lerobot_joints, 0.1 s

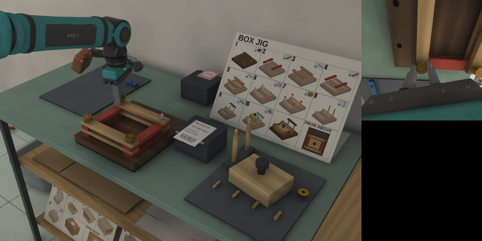R joints 5 1 106 0 73 -103, 653 -50 94, 0 0 -100, -99 -14 0, 25. Base. Camera -252 -759 730, 74 40 -54, 47 -88 -1
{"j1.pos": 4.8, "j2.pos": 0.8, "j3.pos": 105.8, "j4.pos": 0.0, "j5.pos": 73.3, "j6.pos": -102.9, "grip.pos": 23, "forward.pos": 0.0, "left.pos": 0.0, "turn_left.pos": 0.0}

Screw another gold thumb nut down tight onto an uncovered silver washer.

{"j1.pos": 4.9, "j2.pos": 0.9, "j3.pos": 105.8, "j4.pos": 0.1, "j5.pos": 73.3, "j6.pos": -68.5, "grip.pos": 0, "forward.pos": 0.2, "left.pos": 0.0, "turn_left.pos": 0.0}
